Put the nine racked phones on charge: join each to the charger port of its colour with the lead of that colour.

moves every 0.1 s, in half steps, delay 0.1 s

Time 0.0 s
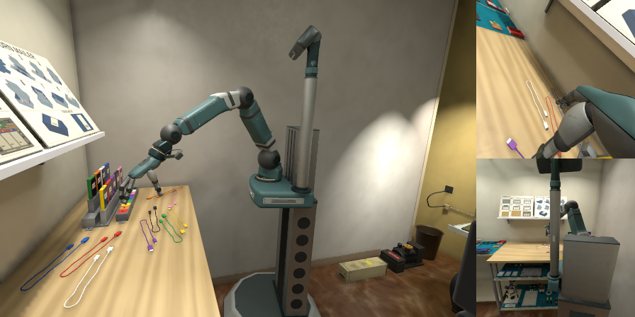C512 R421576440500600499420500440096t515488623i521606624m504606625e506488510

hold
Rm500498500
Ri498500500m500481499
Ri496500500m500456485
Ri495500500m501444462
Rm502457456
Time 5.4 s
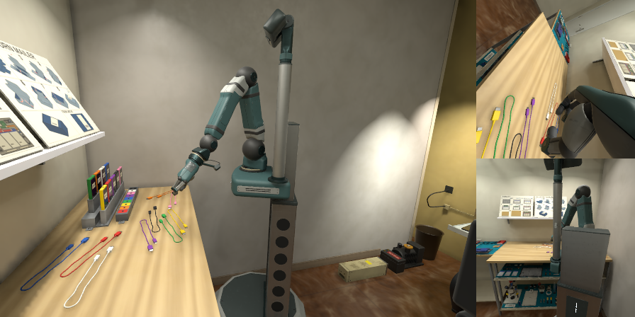C512 R441583471451586513475500403015t516526606i517568608m506544575e510465528

B500500433
B500500428
B500500425
B500500422
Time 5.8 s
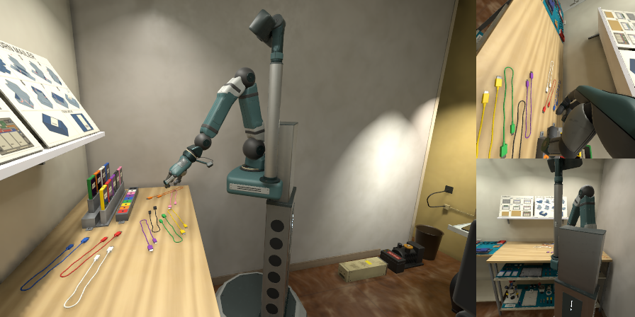C512 R428583495456586524453500412015t516526606i517568608m506544575e508465535

B500500420
B500500417
R500500503 B500500415
B500500415
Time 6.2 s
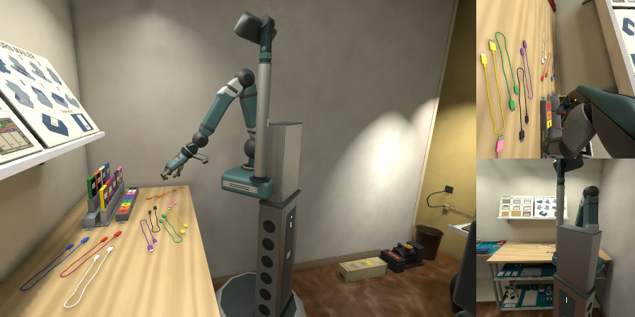C512 R422583520462586532435500424015t516526606i517568608m506544575e508465540

B500500417
B500500418
B500500420
B500500422
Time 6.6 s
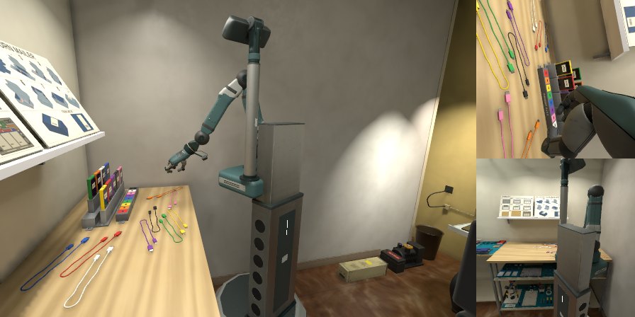C512 R421583553472586542417500445015t516526606i517568608m506544575e511465549

B500500426
R500500500 B500500430
B500500434
B500500440
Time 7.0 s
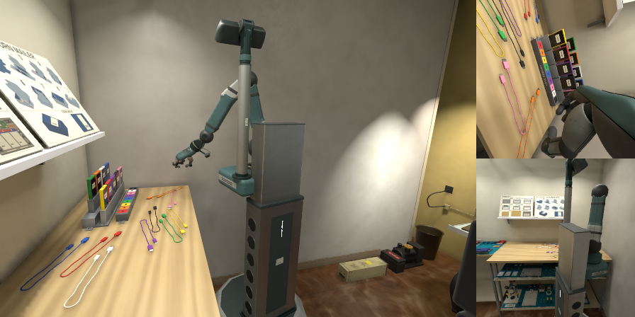C512 R426583574481586546408500462015t516526606i517568608m506544575e513465553

B500500446
B500500452
B500500458
R500500500 B500500465
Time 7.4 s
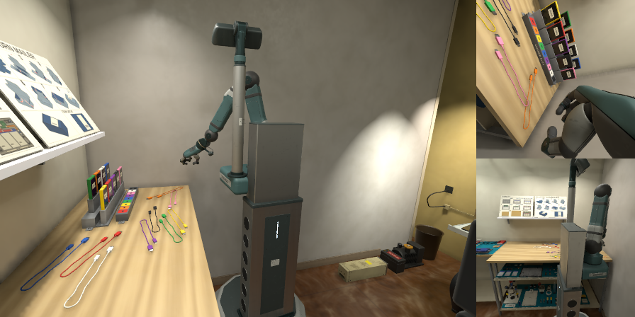C512 R433583591488586549403500477015t516526606i517568608m506544575e516465557

B500500473
B500500480
R500498498 B500500488
B499500495
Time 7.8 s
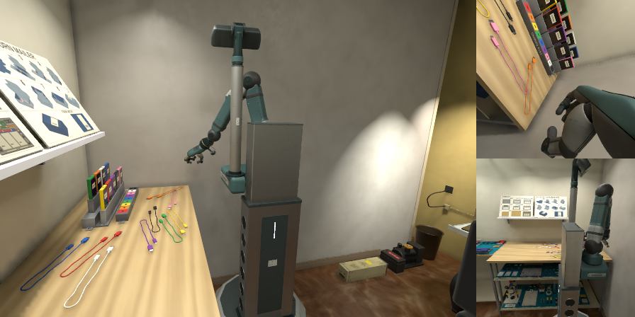C512 R438583599492587549401500484015t516525606i517568608m506544575e518465559

B492500500
R500500500 B480500501
B467500501
B456500500
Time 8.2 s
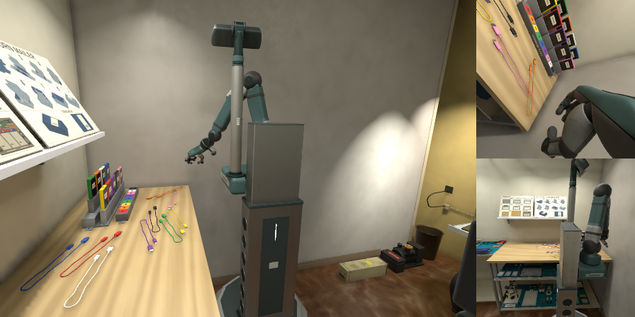C512 R440583592492587549401500484015t516525606i517568608m506544575e520465552

B446500500
B440500500
B437500500
B438500500
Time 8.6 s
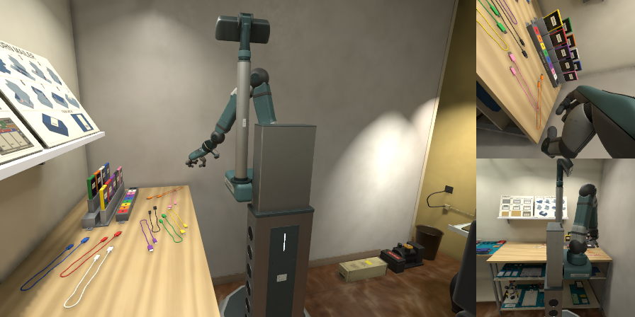C512 R445583571492587550401500484015t516525606i517568608m506544575e524465534

B441500500
B447500500
B455500499
B467500499
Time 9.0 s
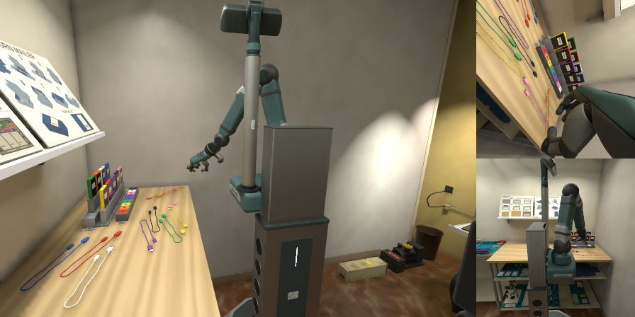C512 R452583545492586550401500484015t516525606i517568608m506544575e532465505

B479500500
hold
hold
hold
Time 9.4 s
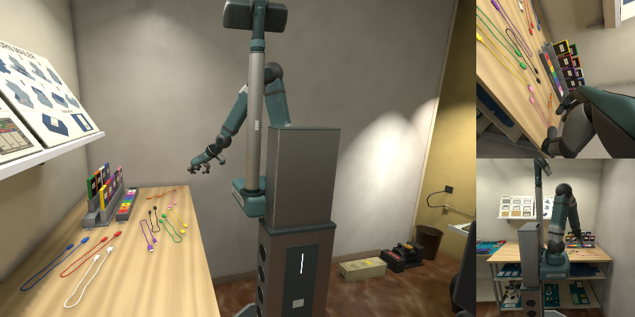C512 R454583540492586550401500484015t516525606i517568608m506544575e533465500

hold
hold
hold
hold
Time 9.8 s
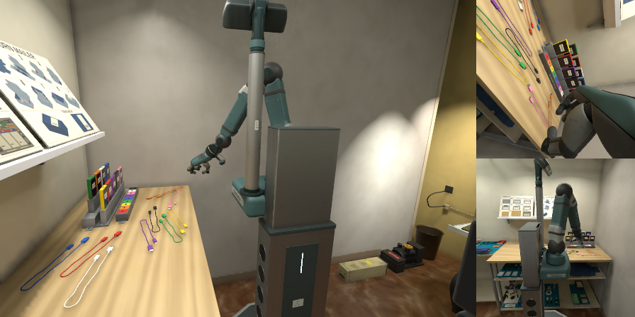C512 R453583540492587550401500484015t516525606i517568608m506544575e533465500

hold
hold
E509499
E531497
E564495
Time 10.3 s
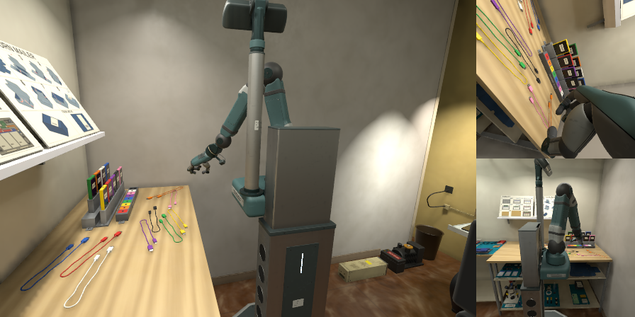C512 R453583540492587549401500484015t516526606i517568608m506544575e533465500

E597492
E624490
E639488
E642488
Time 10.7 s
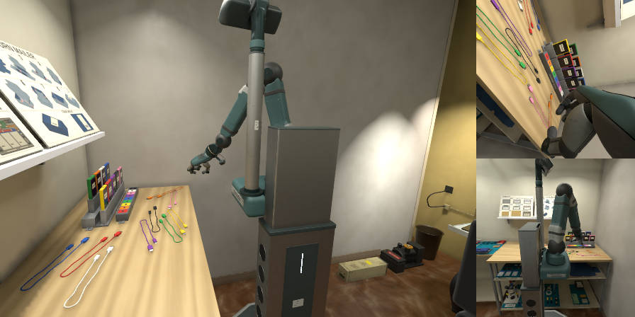C512 R453583540492587549401500484015t516525606i517568608m506544575e533465500

E631489
E607491
E573494
hold
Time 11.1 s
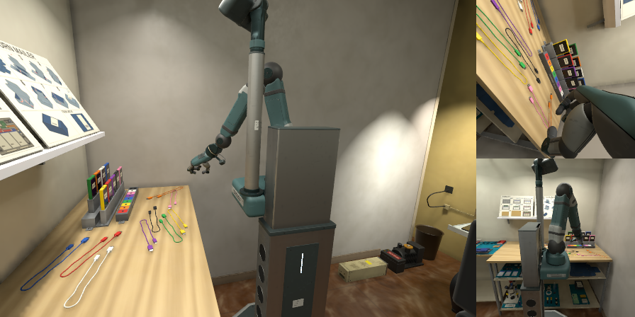C512 R453583540492587550401500484015t516525606i517568608m506544575e533465500

hold
hold
hold
hold
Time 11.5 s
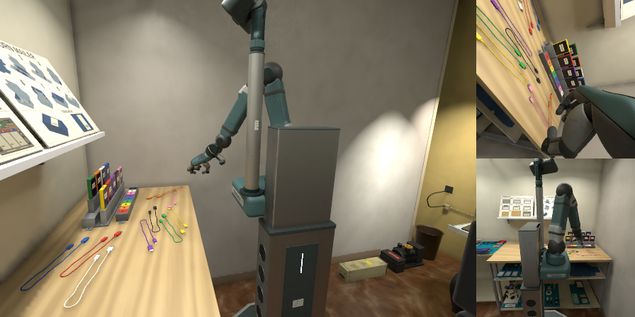C512 R453583540492587550401500484015t516525606i517568608m506544575e533465500

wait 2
R478508510494506502500
R452518520486514503500
R428526531480520503500
R417530535476524505500
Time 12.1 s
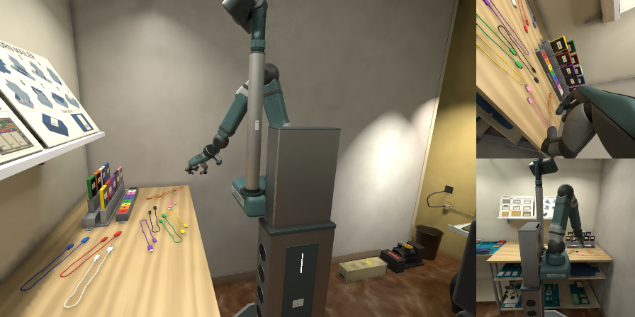C512 R449585542494589546401498489015t516525606i517568608m506544575e528466502

R413532535477526506500
R410534533477526506500
R408534534477526506500
R408534534477526506500
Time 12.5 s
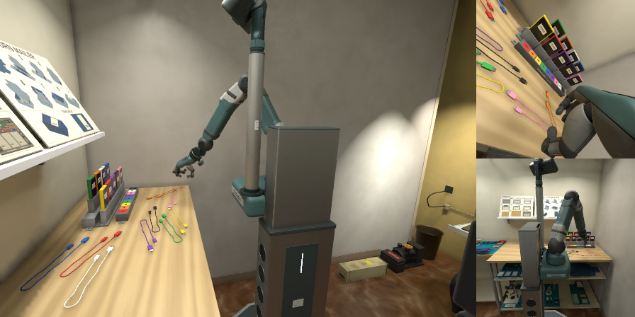C512 R428593550498596528401495511015t516525606i517568608m506544575e507477512

R408532534477526506500
R407532532477526506500
R409534532477526506500
R409534532477526506500
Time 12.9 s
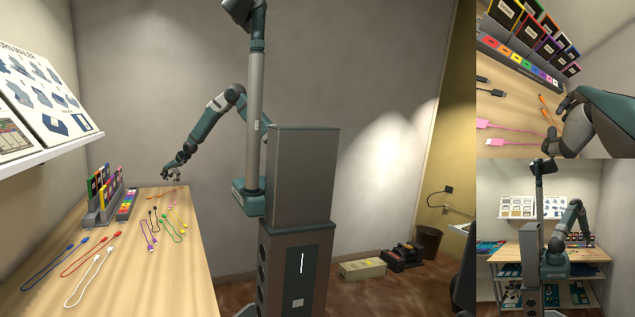C512 R411599556498599513404495529015t516525606i517568608m506544575e496486518

R409534530479526506500
R412534528479526506500
R429538522482522504500
R449544517489516504500
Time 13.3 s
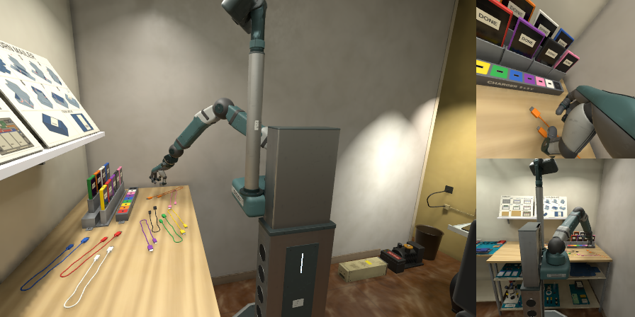C512 R391607562497600496412499548015t516525606i517568608m506544575e484502523

R473548508495508504500
R492544503
R500526500
R500510500
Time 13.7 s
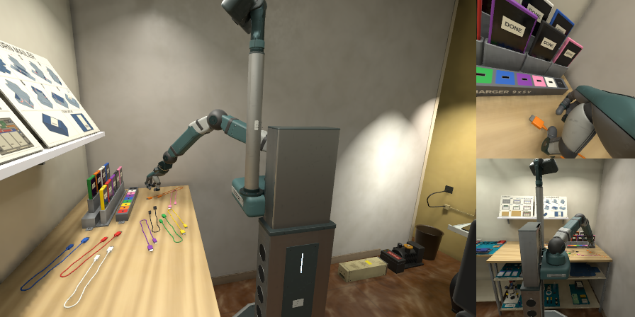C512 R384617563494599491416500554015t516525606i517568608m506544575e478513526

hold
hold
hold
R495512493500498500500
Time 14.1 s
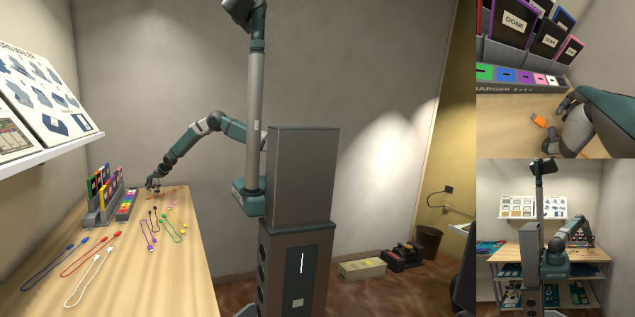C512 R384618564494599491416500554015t516525606i517568608m506544575e478514526

R489528487
R490534489499498498500
R493528494
R499516496
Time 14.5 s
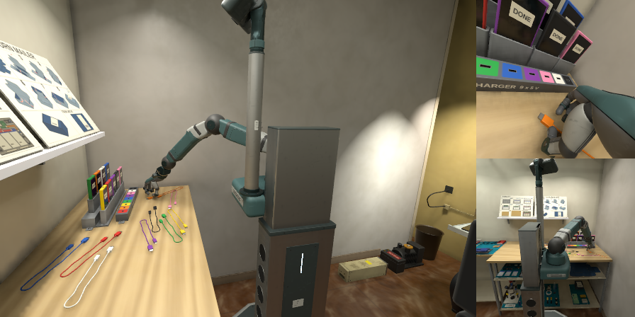C512 R382624562495599491415501553015t516525606i517568608m506544575e476518525

hold
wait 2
R500502500
R500506500
R500508500
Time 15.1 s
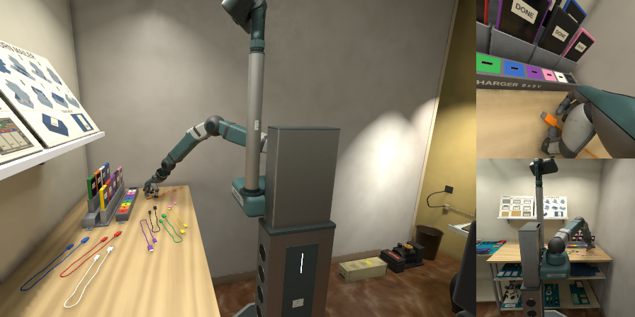C512 R382625561495599491415501553015t516525606i517568608m506544575e475520525

R500508500
R500508500
R502508499
R502510499
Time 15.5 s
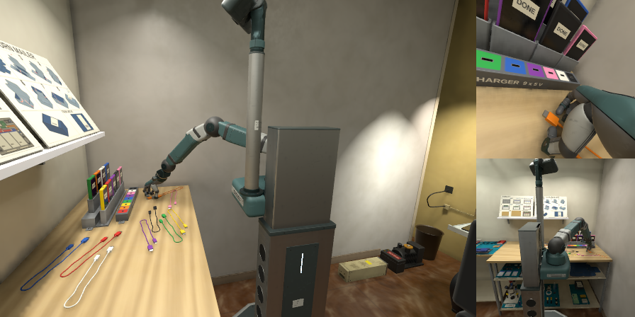C512 R382627561495599491415501553015t516525606i517568608m506544575e475521526

R502512499500500500500
R500500500t501500501
hold
hold
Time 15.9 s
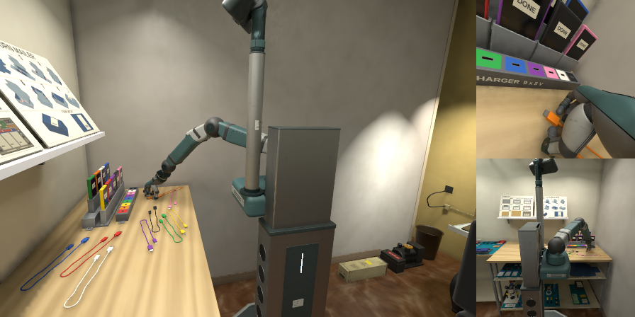C512 R382628561495599491415500553015t517526606i517569607m506544575e475521526

hold
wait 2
R502504499t500503500i500497500
R504508499t500502500i500498500m500500499
Rt500504499i500496499m500500497
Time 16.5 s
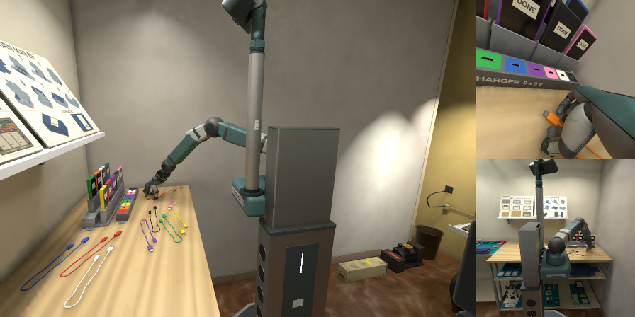C512 R382628561495599491415500553014t517526606i517567607m506544575e475521526

Rt500504499
Ri500497499m500500497
Rm500500497
Rt500502500i500498500m500500497
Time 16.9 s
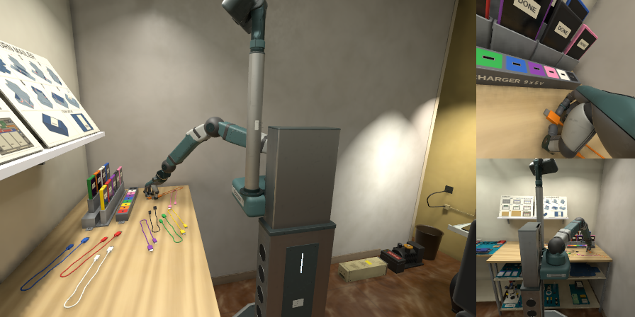C512 R382628561495599491415500553009t517530605i518565606m506544571e475521526

Rt500502500i500498500m500500497
Rt500502500i500498500m500500497
Rt500503500i500498500m500500497
Ri500498500m500500497
Ri500498500m500500497
R500502500i500498500
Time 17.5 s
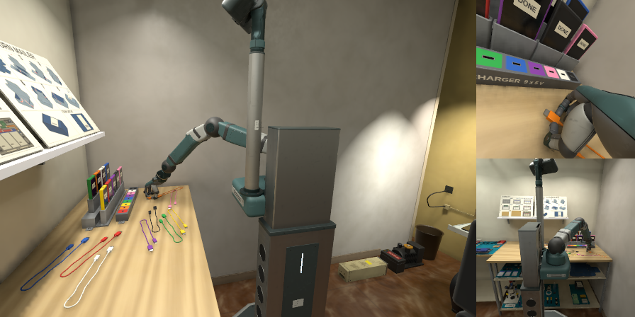C512 R382628561495599491415500553005t517533605i518562606m506544565e475521526

R500500500t500502500i500497500m500501498
Rt501502500
Rt501503500m500501499
Ri501497499
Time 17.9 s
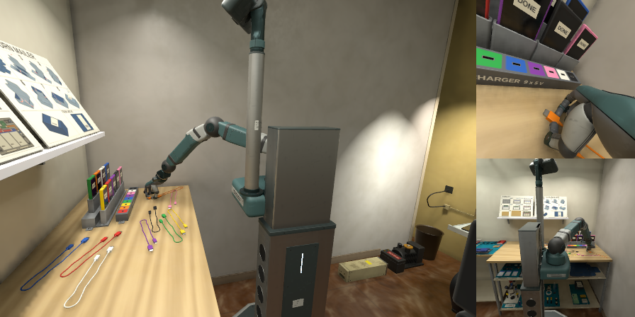C512 R382628561495599491415500553005t517533605i518561607m506545563e475521526

hold
Rt500503499
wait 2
R500502500508488497500i500497500
R498504501515476494500t500501500i500498500m500500501
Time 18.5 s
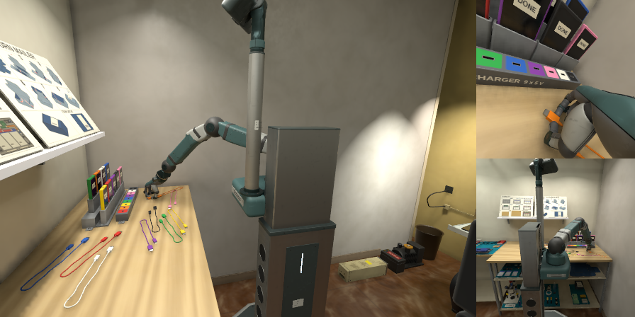C512 R382628561495600492415500552004t518534605i519561607m506545563e475521526

R497504499521470492500m500500502
R499504498524466489500i500499500m500499503
R499504498526462490500t500501500m500499503
R499506498527462492500m500499503
